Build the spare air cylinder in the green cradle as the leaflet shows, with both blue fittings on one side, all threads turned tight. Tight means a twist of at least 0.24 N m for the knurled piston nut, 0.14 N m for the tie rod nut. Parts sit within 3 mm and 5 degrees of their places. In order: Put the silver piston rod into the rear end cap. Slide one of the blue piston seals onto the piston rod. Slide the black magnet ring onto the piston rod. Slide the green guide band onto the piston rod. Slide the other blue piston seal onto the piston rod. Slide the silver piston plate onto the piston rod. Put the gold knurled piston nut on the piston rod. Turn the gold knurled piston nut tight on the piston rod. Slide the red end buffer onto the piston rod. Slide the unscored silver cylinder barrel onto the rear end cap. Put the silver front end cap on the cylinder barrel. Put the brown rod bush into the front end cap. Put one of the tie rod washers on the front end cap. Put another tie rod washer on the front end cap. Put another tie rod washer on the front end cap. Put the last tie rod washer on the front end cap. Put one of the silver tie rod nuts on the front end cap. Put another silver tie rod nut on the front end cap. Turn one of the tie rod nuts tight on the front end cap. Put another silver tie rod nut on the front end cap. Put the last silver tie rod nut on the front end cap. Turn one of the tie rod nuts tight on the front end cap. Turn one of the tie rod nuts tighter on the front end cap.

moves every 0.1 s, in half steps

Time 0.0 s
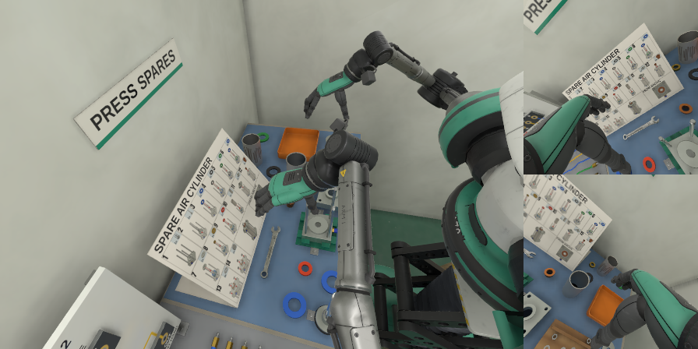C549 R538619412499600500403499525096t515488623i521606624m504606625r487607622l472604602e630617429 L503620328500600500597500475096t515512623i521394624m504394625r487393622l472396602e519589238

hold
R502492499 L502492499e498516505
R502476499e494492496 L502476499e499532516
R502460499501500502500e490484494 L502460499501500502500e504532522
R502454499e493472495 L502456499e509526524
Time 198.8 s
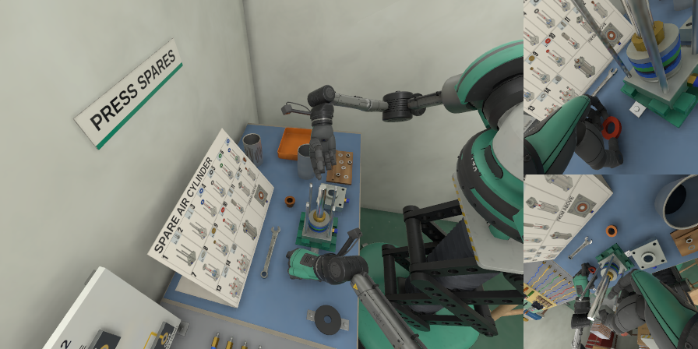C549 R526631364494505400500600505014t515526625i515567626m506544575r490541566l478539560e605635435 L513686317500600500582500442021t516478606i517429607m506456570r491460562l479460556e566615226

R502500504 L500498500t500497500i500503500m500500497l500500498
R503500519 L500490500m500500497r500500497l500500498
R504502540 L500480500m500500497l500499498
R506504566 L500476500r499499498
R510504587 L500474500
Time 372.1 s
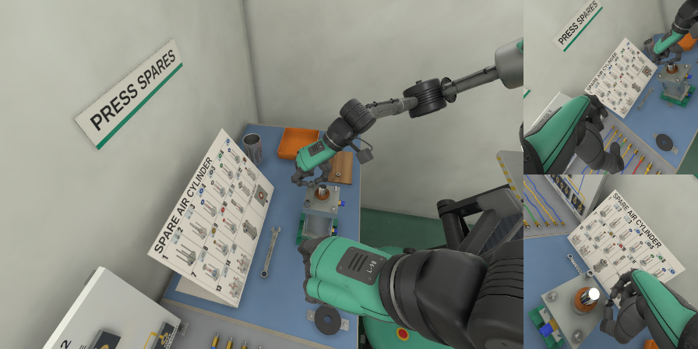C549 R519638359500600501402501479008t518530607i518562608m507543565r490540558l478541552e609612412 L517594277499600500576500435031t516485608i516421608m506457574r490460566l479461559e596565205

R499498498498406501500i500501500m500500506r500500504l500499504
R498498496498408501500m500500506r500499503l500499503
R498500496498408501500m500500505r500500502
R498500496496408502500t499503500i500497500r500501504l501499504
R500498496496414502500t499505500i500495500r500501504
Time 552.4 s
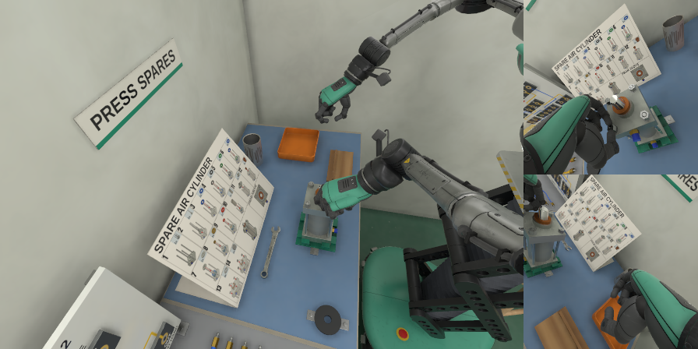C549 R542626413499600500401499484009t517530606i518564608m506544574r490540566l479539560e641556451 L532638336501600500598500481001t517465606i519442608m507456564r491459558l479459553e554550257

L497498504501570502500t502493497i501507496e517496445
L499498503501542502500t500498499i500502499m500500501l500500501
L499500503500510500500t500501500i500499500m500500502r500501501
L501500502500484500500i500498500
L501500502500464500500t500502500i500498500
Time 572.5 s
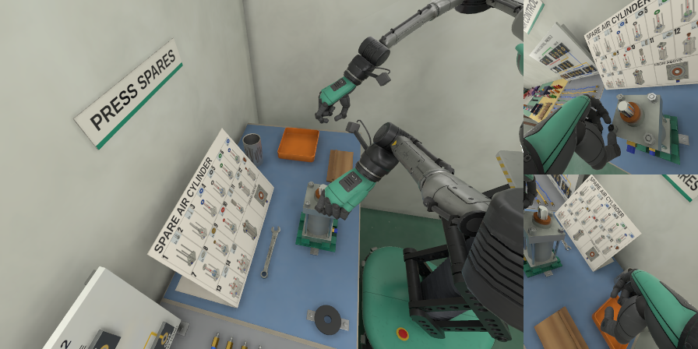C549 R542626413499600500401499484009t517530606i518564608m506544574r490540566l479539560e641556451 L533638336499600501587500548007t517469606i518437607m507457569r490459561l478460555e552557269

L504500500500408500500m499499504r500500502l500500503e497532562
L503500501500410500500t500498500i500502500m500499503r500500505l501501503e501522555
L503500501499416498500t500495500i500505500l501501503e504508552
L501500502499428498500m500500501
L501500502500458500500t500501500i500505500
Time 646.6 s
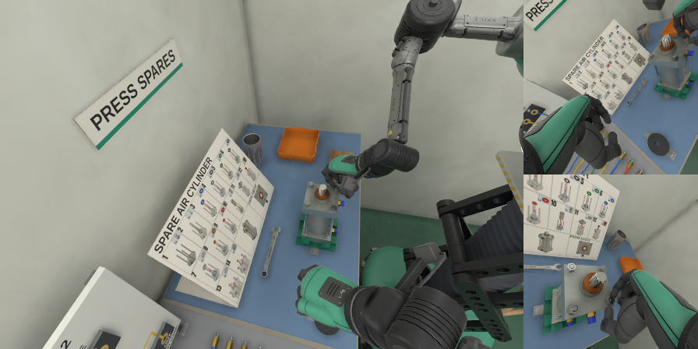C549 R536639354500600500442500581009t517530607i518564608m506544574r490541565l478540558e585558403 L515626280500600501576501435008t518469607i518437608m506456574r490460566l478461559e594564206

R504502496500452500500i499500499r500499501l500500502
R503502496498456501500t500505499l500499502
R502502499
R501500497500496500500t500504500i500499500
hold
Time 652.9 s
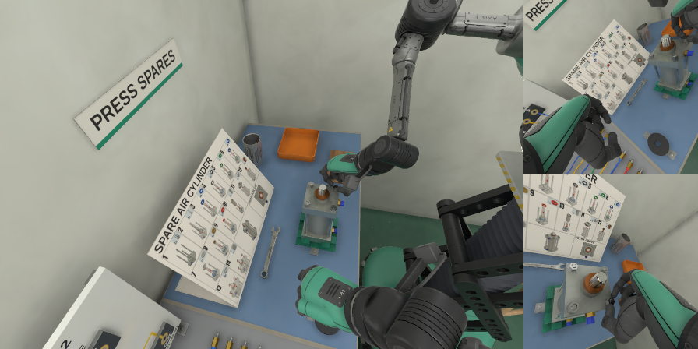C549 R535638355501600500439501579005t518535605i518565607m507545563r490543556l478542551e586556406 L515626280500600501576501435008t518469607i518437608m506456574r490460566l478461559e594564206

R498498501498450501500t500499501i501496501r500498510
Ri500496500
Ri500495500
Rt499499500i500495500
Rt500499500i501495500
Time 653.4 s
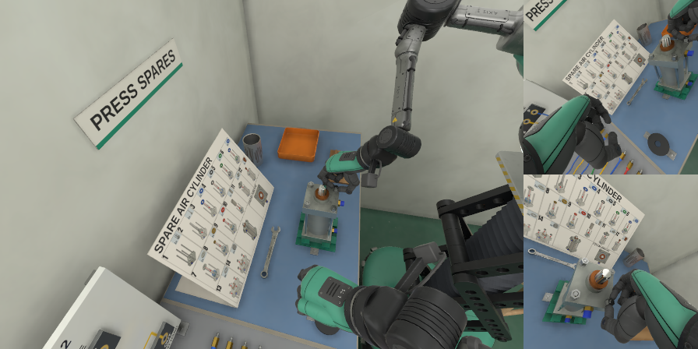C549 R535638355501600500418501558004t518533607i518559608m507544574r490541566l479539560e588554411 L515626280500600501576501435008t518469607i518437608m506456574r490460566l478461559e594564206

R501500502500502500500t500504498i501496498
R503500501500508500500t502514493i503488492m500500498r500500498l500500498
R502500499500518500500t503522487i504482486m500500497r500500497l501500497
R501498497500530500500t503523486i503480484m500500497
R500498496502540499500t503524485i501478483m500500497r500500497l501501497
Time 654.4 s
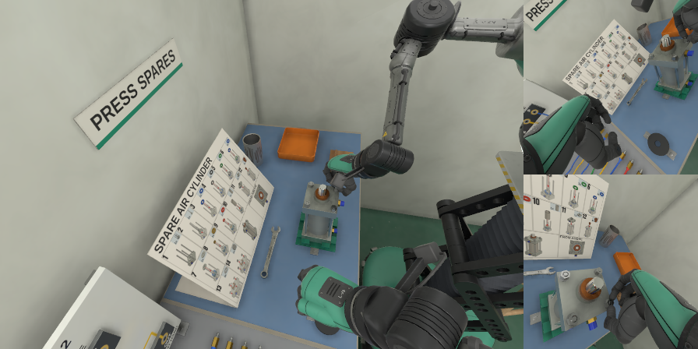C549 R535638355500600500458500591001t514535607i519558608m507544567r490540559l479540554e584559401 L515626280500600501576501435008t518469607i518437608m506456574r490460566l478461559e594564206

R500502500500510500500t506519488i504482488
Rt502507497i501494497m500500501r500500501l501500500
Rt500499500i500501500l500499501
Rt500498500i500502500
Rt500497500i500503500
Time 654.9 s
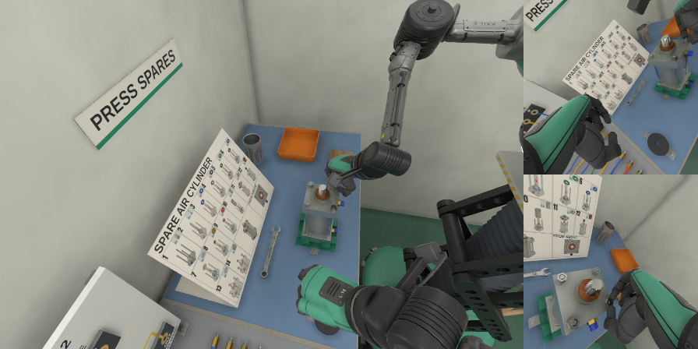C549 R535638355500600500462500593003t514534607i518559608m507544567r490541559l478539553e584560400 L515626280500600501576501435008t518469607i518437608m506456574r490460566l478461559e594564206

Rt500497500i500503500
Rt500495501i500504500
Rt501497500i500504500m500500501r500500501l501500501
Rt502500500m500500504r500500502l500500503
Rt502502499i499501499m500500505r500500504l500500503
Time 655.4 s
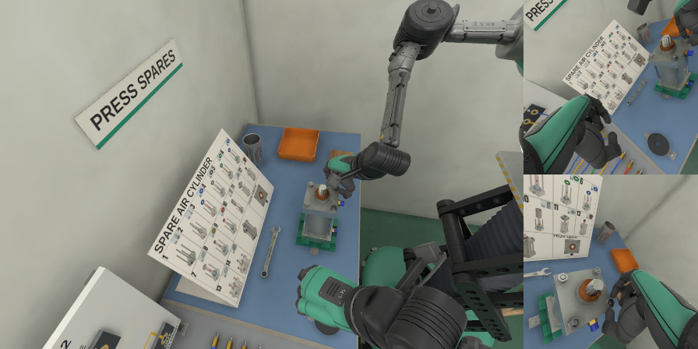C549 R535638355500600500462500592010t515529607i518564608m507544568r490540560l479539555e584560400 L515626280500600501576501435008t518469607i518437608m506456574r490460566l478461559e594564206

Rt502501500m500500505l500500503
Rt502501500i500499500r500500503l501500503
Rm500500502
R500498500r500500502l500500502 L500496500t500501500i500499500
R500490500l500500501 L496478504
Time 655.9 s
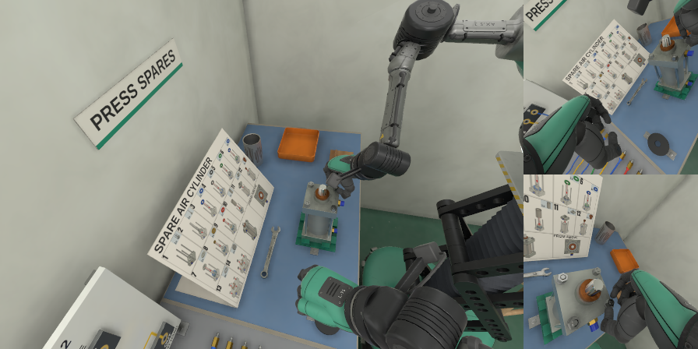C549 R535638355500600500462500592008t517531607i518563608m507544574r490540565l479539559e584560400 L515626280500600501576501435008t518469607i518437608m506456574r490460566l478461559e594564206

R500482500 L489454510
R501478502e502480499 L483430524497502499500
R502480504500498500500e503484505 L480420541
R504482516500488500500e510482524 L486440570500504500500e451466531
R511488535500476500500e520482548 L496478594e439466544
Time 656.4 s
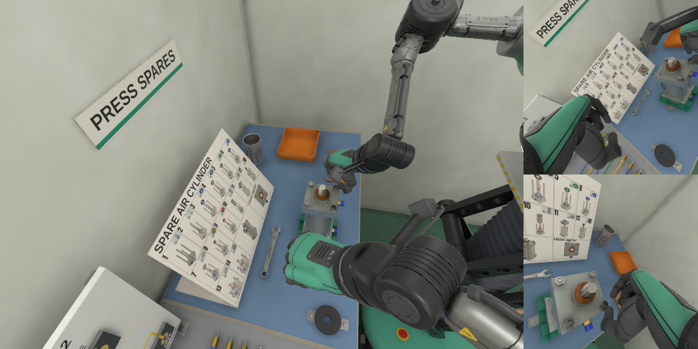C549 R536634356501600500458500591008t518531607i518563608m507544574r490540566l479539559e585557403 L511610290500600500574500433009t518470607i518436608m506456574r490460566l478461559e586558211

R513476558498460501500e537464578 L500498607e435466553
R521478577500448500500e556464599 L506526606500502500500e436476556
R522476585498442501500e575466610 L511542602500504500500e442484558
R525482586498438501500e593476610 L512554595501504502500e442496563
R526488588500438500500e606490606 L512560590e445502565
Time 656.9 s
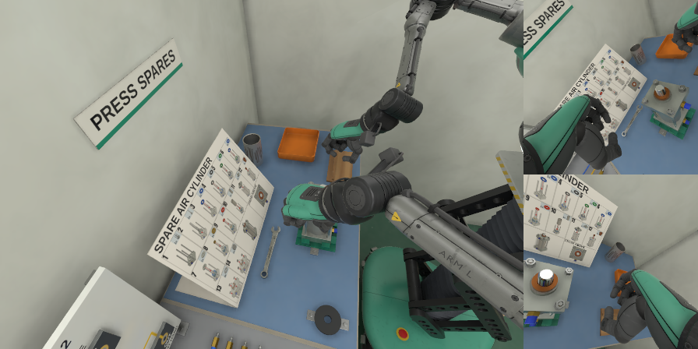C549 R540628374500600500425501566008t518531607i518563608m507544574r490540566l479539559e602548429 L513616315500600499573499431009t518470607i518436608m506456574r490460566l478461559e569552227

R525492590500438500500e620500597 L512560590503502501500e448506571
R525496590498438501500e631524589 L512560588e454512574
R526496588498440501500e639546576 L511556580500502500500
R526496588500442500500e630550554 L506546557
R521494583500444500500 L504538530501502502500
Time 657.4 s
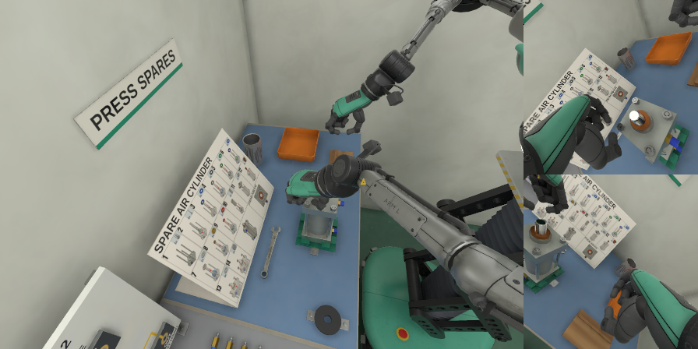C549 R549627400501600499400501508008t518531607i518563608m507544574r490540566l479539559e637555450 L516633340501600500571499430009t518470607i518436608m506456574r490460566l478461559e557555245

R516494564501456502500 L502522508
R512496541501470502500
R506498521502484499500
hold
hold
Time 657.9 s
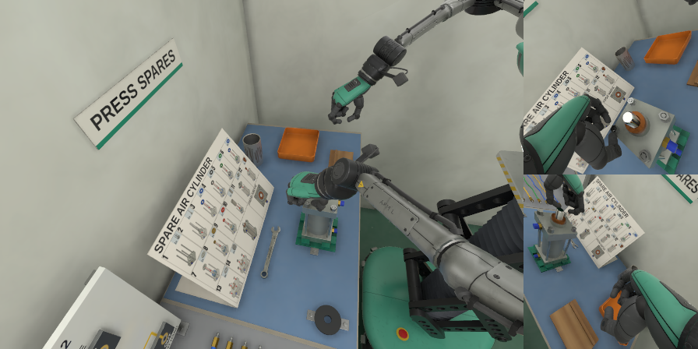C549 R551626411500600500401500484008t518531607i518563608m507544574r490540566l479539559e649559452 L516636341500600500571500430009t518470607i518436608m506456574r490460566l478461559e556556247

R500500500500500500500
L500500500500502500500t500499500
L498504501500512500500i500501500
L498508501500524500500
L498512501500532500500
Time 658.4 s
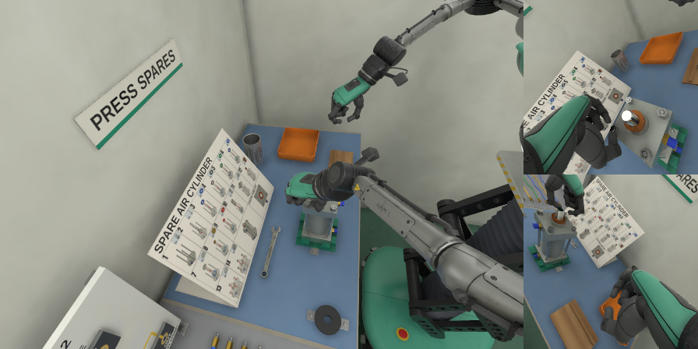C549 R551626411500600500401500484008t518531607i518563608m507544574r490540566l479539559e649559452 L516637341500600500564500423008t518469607i518436608m506456574r490460566l478461559e556557247

L496512500500536500500
L496510502500534500500
L498510501500528500500t500498500i500503500
L500506500500516500500t499496500i500505500
Li500505500
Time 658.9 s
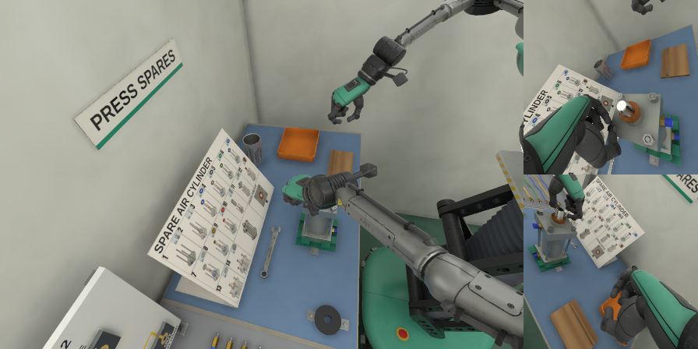C549 R551626411500600500401500484008t518531607i518563608m507544574r490540566l479539559e649559452 L515640341500600500542500409005t518468607i518439608m506456574r490460566l478461559e556559247

L500500500500502500500t500501499i501505500
L500500500t500502499i501505500
Lt501496497i501504497l501500500
L500500500500502500500t501486493i502512492m500500497r500500498l501500498
L502500499500508500500t503478488i504518486r500500497
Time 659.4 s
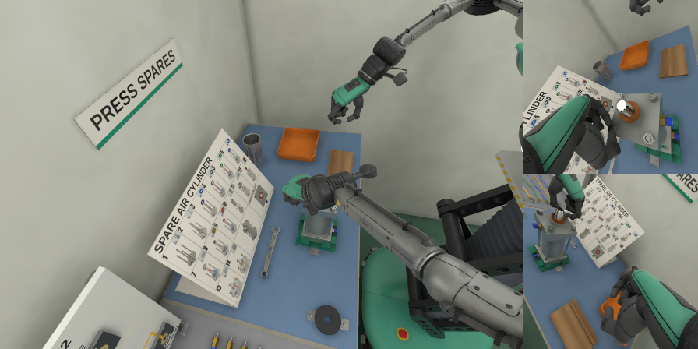C549 R551626411500600500401500484008t518531607i518563608m507544574r490540566l479539559e649559452 L515640341500600500540500408002t518467606i519443607m506456574r490460565l479461559e556560247

L502498499500516500500t503477486i505520485m500500497l501500497
L500500500500530500500t503476485i505522484m500500497r500500497
L501500502500540500500i505523483m500500497r500500497l501500498
L503500501500544500500m500500497l500500498
L503500501500546500500t502476484m500500497r500500497l500500498e495524516
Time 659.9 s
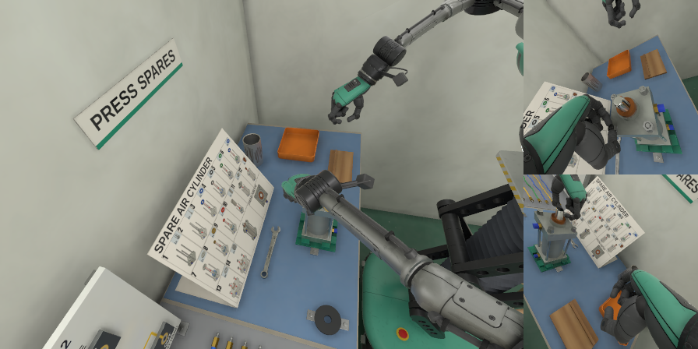C549 R551626411500600500401500484008t518531607i518563608m507544574r490540566l479539559e649559452 L515639341500600500513500401001t519466607i518443609m507456568r490460561l479460555e556566248

L503502501498542501500
L503500501500536500500m500500497r500499497l500499498
L502500499500524500500
L502502499t501481488i504519487l500500499
Lt500493496i502507496m500500501r500500501l500501501
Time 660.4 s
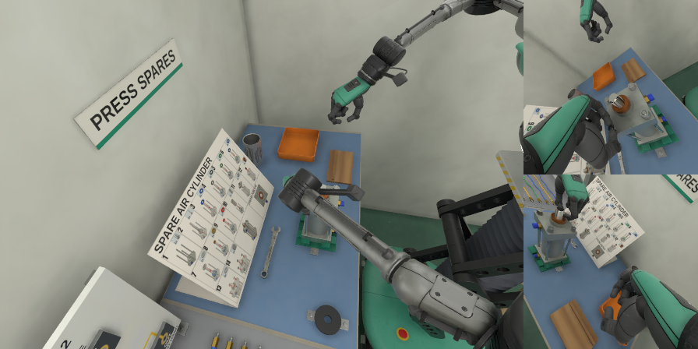C549 R551626411500600500401500484008t518531607i518563608m507544574r490540566l479539559e649558452 L515639342500600500487500401001t519466607i518443609m507456565r490459558l479460552e555570251

Lt500501500i500499500r500501501
Lr500501501
Lt499503500i499498500m500500501
Lt500503501i500498500
Lt500505500i500496499
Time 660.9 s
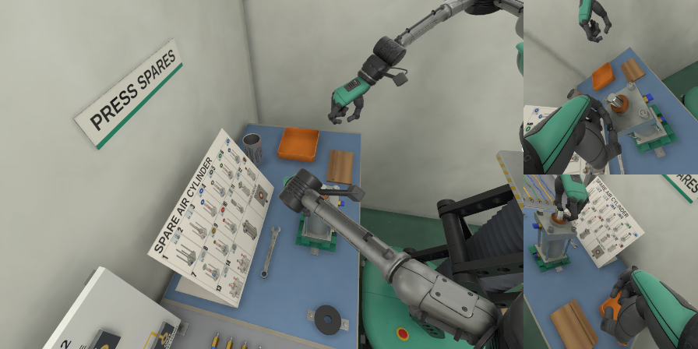C549 R551626411500600500401500484008t518531607i518563608m507544574r490540566l479539559e649558452 L515640342500600500486500401006t519469607i518440609m507456566r490460559l478461554e555570251

Lt500502500
Lt499500499i499497499m500500503r500500502l501500502
Lm500501505l500500503
Lt499499500m500500505r500499504l500500503
Lm500500504r500500504l500500503
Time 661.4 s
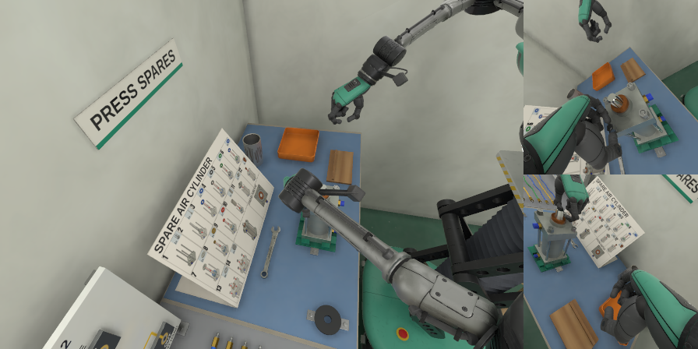C549 R551626411500600500401500484008t518531607i518563608m507544574r490540566l479539559e649558452 L515640342500600500486500401009t518470606i518436608m507457571r490460561l478461556e555570251

Li500501500m500500503r500499503
Lr500500502l501500502
Lr500500502
L500498500500498500500
L500498500500482500500l500500501
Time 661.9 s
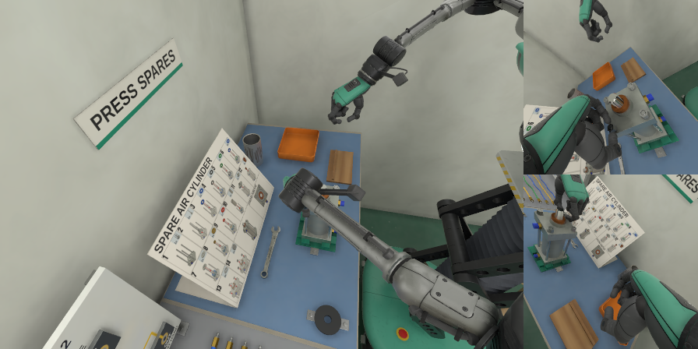C549 R551626411500600500401500484008t518531607i518563608m507544574r490540566l479539559e649558452 L515639342500600500489500401008t518470607i518437608m507457574r490460566l479461559e555569251

L500498500501462502500
L499498498501450502500e504456482
L499498498500444500500
L501498497500440500500
L501500497502440499500
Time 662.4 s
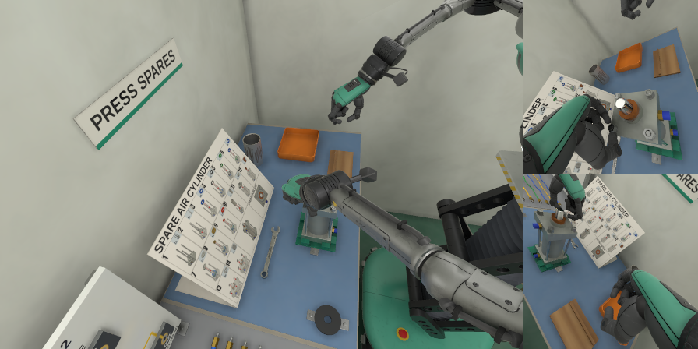C549 R551626411500600500401500484008t518531607i518563608m507544574r490540566l479539559e649559452 L515639341499600500538500407008t518470607i518437608m507457574r490460566l479461560e556558248

Re500498500 L502500499502442499500e502482499
L502500499499444498500e501522493
L499500498500442500500e501548488
L498498496501432502500
L498498496501428502500t499497500i500503500
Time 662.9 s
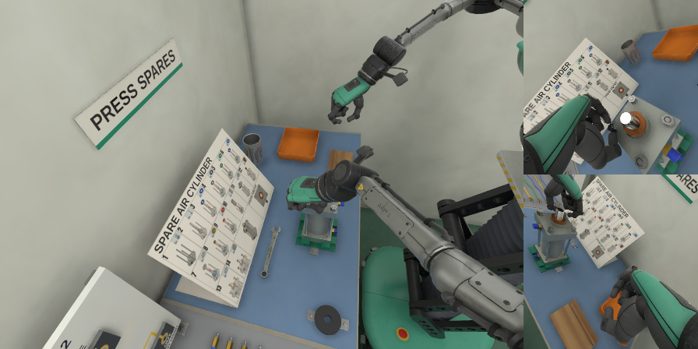C549 R551626410500600500401500484008t518531607i518563608m507544574r490540566l479539559e649558452 L515639340500600500582500443008t518470607i518437608m507457574r490460566l479461560e556562247

L499498503501454502500t500495500i501505500
L501500502500484500500i501505500
L500500500t500501500i501505500
Lt500502499i500505500
Lt500497498i500504498
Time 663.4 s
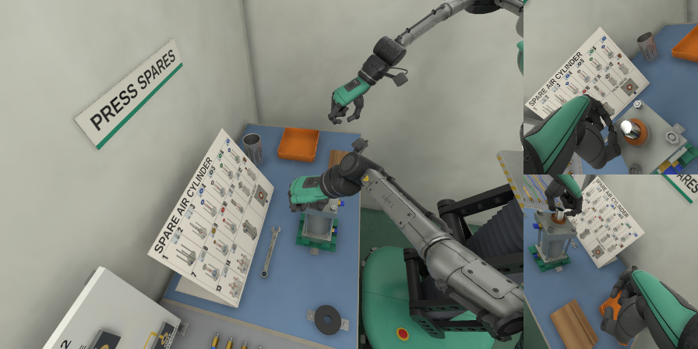C549 R551626410500600500401500484008t518531607i518563608m507544574r490540566l479539559e649558452 L515639341500600500589501455004t517469607i518443608m507457574r490460566l479461560e555564249

Lt502485492i502511492m500500498r500500498l500500498
L500500500500508500500t503477487i504517486m500500497r500500497
L500500500500518500500t504476485i505520485m500500497l501500497
L500500500500530500500t503475484i505522484m500500497r500500497
L499500503500540500500m500500497r500500497l501499497
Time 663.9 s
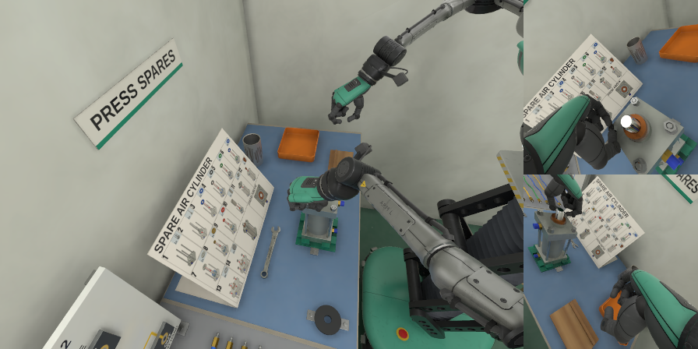C549 R551626410500600500401500484008t518531607i518563608m507544574r490540566l479539559e649558452 L515639341500600500583500444001t519466606i518443608m507457570r490460563l479461557e556563248

L499500503500544500500i505522483m500500497
L501502502500546500500m500500497r500500497l500500498
L501502502500542500500m500500497l500500498
L502502504500536500500m500500497r500499497l500500498
L502502504500524500500
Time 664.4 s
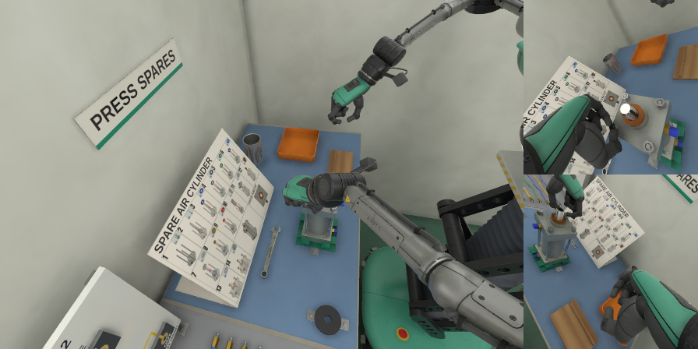C549 R551626410500600500401500484008t518531607i518563608m507544574r490540566l479539559e649558452 L515639341500600501554501416002t521466607i518443609m507456565r491459558l479460553e556562245

L504502503t499481488i504518487
Lt499493496i501507496m500500501r500501501
Lt500501500i500499500l500500501
Lt500502500
Lt500502500i500498500
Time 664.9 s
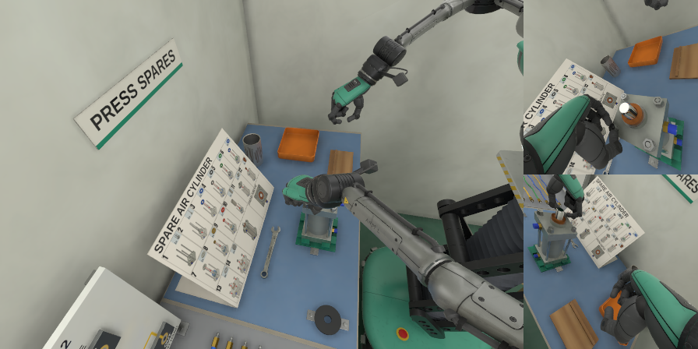C549 R551626410500600500401500484008t518531607i518563608m507544574r490540566l479539559e649558452 L515639341500600501552501414004t521468607i518441609m507456566r491460559l479460553e556562245

Lt500503500i500498500
Lt499505501i499494499m500500502r500500501l500500501
Lt498504500i499495499m500500505r500500503l500500503
Lt498500499i500497499m500500506r500500504
Lt498497499m499500505l500500503
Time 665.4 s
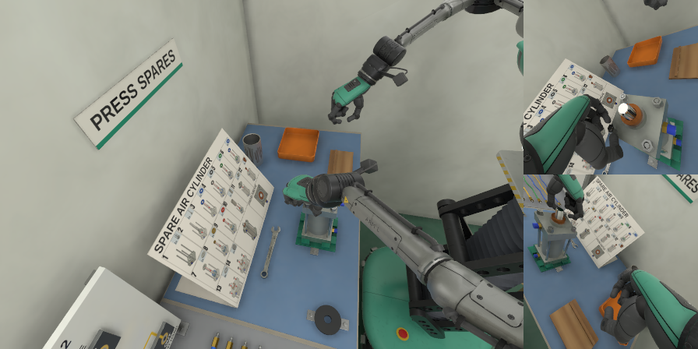C549 R551626411500600500401500484008t518531607i518563608m507544574r490540566l479539559e649558452 L515639341500600501552501414010t519472606i518436608m507457571r491460562l478460556e556562245

Li500501500m499500504
Lr499500502l500500502
hold
Lr500500502
Lr500500502l501501501
L500500500500498500500
L502500499497480499500
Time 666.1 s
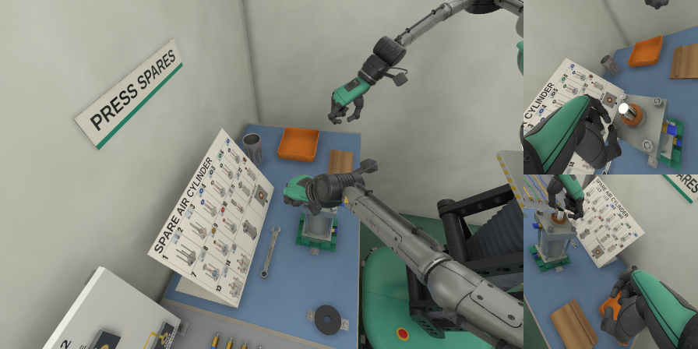C549 R551626411500600500401500484008t518531607i518563608m507544574r490540566l479539559e649558452 L515639341500600500554500416008t518469606i518436608m506457574r490460566l479461559e556562245

L504502498497460499500e497494508
Re504508503 L501502497500438500500
L501498497501428502500t499498500i500503500
L502498499501452502500t500495500i501505500
L498498501500482500500i501505500
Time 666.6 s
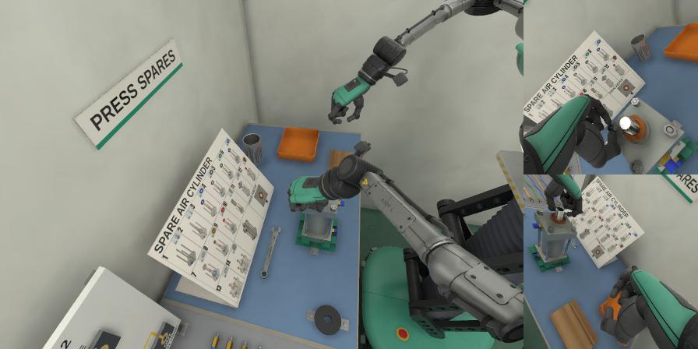C549 R551626411500600500401500484008t518531607i518563608m507544574r490540566l479539559e649559452 L516639341500600500586500449004t518467606i518439608m506457574r490460566l479461559e555564248

Lt500498500i501506499
L500500500t500503500i500505500
Lt500502499i500501499
L500500500500504500500t501491495i502509494m500500499r500499499l500500499
L500500500500510500500t502481490i504516488m500500497r500500497l500500497
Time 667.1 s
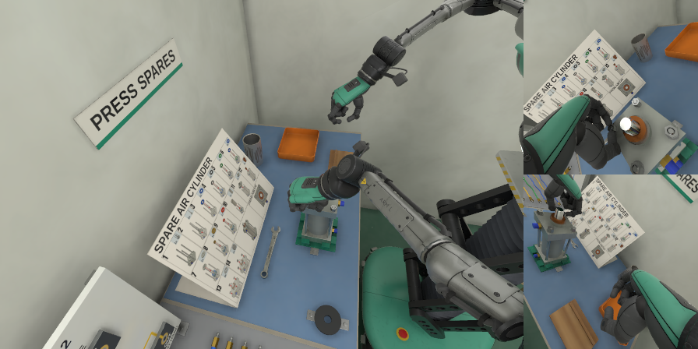C549 R551626411500600500401500484008t518531607i518563608m507544574r490540566l479539559e649559452 L515640341500600500586500448002t518467606i519443607m506457573r490460565l479461559e555564249

L502498499500516500500t503477486i505521484
L501498502500528500500m500500497r500500497l501500497e503488492
L501500502500540500500t503477485i506523483m500500497r500500497
L501500502500546500500i505523483m500500497r500500497l501499498
L501500502499546498500m500500497r500500497l500499498
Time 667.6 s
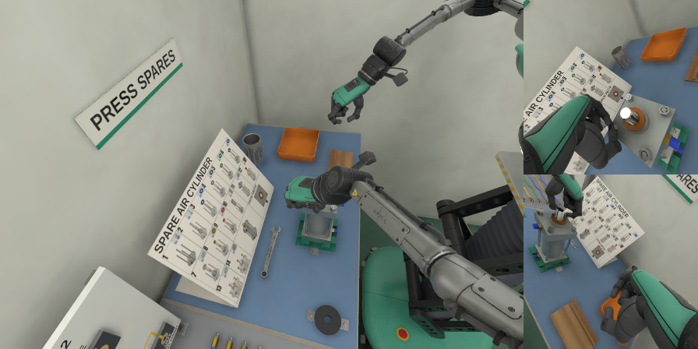C549 R551626410500600500401500483008t518531607i518563608m507544574r490540566l479539559e649559452 L515639341500600500565500424001t521466607i518442609m506457568r490460560l479460555e556562246

L502502504499542498500
L504502503500536500500t499477484m500500497r500499497l500500498
L504502503500524500500e499498503
Lt499482489i504519487l500500499
Lt499494497i501507496m500500501r500500501l500500501
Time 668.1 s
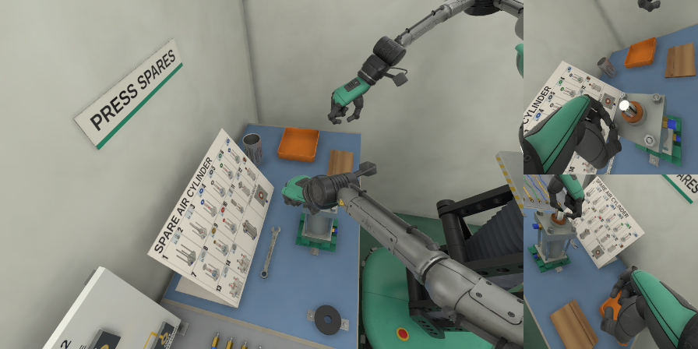C549 R551626410500600500401500484008t518531607i518563608m507544574r490540566l479539559e649559452 L515639341500600500547500412001t521466606i518442609m506457565r490459557l479460552e556561246

Lt501501500i500499500m500500502
Lt501502500r500501501
Lt501503500i500498500
Lt501503500i500498499
L503500501t501504500i500496499
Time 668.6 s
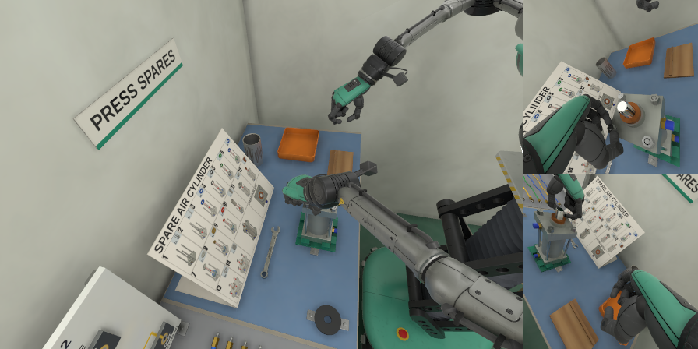C549 R551626411500600500401500484008t518531607i518563608m507544574r490540566l479539559e649559452 L515640341501600500547499411006t522469606i518439608m506457567r491460559l479460553e556561246

hold
Lt498500500m500500503r500500503l500500502
Lt497498500m500500505
Lt497498500m500500505r500500503
Lt498499500m500500504r500500502l500500502
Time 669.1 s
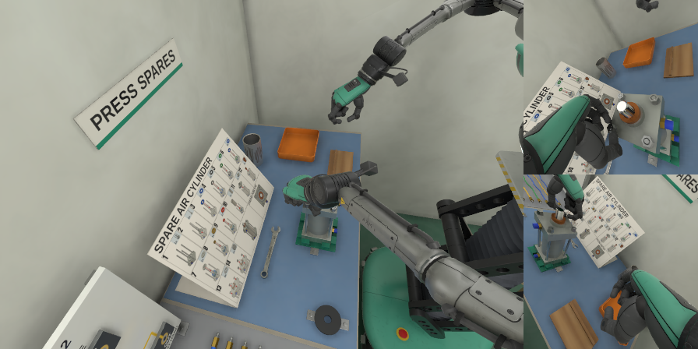C549 R551626411500600500401500484008t518531607i518563608m507544574r490540566l479539559e649559452 L515640341501600500547499412008t519470606i518436608m506457572r491461562l478460555e556561246

Lt498500500r500500502
L500496500t499501500i500499499r500500502l500500502
L500480500501496502500t499501500r500500502l500500502
L504466498500488500500
L510466497500468500500m500500501r500499502l501501502
